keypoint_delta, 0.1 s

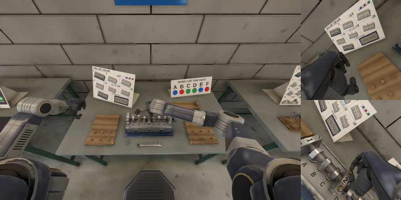R -9 595 398, 0 100 0, -29 0 96, 3, tips 12 34 106, 19 58 109, 6 45 63, -10 43 56, -22 42 51. L -401 500 336, 0 100 0, 1 0 -100, 20, tips 17 -22 106, 17 -72 108, 6 -43 74, -10 -40 66, -22 -39 60. Base. Head 0 49. Camera 742, 0 75 66, 100 0 0

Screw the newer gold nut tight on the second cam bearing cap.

R500501500503501494500501506t500495501i499504500m500499500r500499500l500500500 L500500500501500496500500505t500500500i500499500m500500500r500500500l500500500 B500500500
